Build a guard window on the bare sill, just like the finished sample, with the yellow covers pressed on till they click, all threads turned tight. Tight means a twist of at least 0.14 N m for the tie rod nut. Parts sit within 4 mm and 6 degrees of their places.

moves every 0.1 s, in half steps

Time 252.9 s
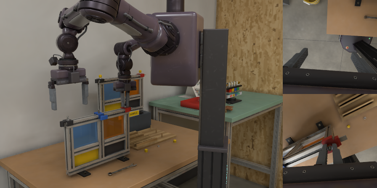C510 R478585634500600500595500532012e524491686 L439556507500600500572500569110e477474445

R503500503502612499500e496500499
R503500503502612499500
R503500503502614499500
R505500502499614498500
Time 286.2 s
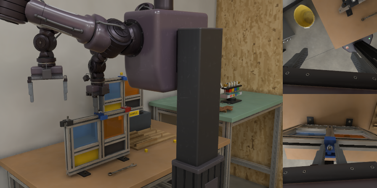C510 R449584603500600501550499586023e507471624 L413556532500600500596500526110e416474460

R504498499498386501500e496498495
R502498499498386501500e497500497
R504498499501388502500e497502497
R504500499501388502500e497504499
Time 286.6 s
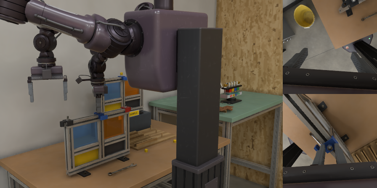C510 R448584603500600500476500597023e507470623 L413556532500600500596500526110e416474460

R504500501500386500500e498504501
R504498501500386500500e495504498
R504498499500388500500e497502497
R502498499500396500477e497500497
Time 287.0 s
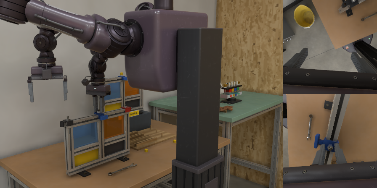C510 R449584603500600501406500535023e507470623 L413556532500600500596500526110e416474460

R503498501500434500500
hold
R504500499
hold
